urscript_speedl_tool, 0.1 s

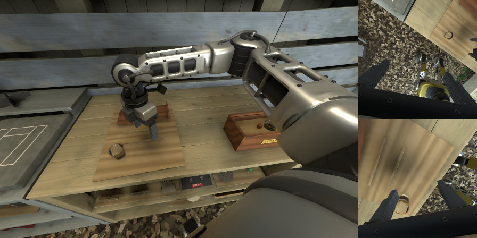R -118 324 281, 1 100 0, 77 -1 -63, 80. L -379 -11 79, 0 100 0, 88 0 47, 110. Base. Head -28 44. Camera 496, 0 70 72, 100 0 0

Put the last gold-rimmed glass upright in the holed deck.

speedl(in_tool([-0.174, -0.154, 0.009, 0.02, -0.03, -0.29]), a=5) # right
rq_move(69) # right
speedl(in_tool([0.000, 0.000, 0.000, 0.00, 0.00, 0.00]), a=5) # left
rq_move(0) # left
set_base([0.000, 0.000, 0.00])
set_head([0.00, 0.00])
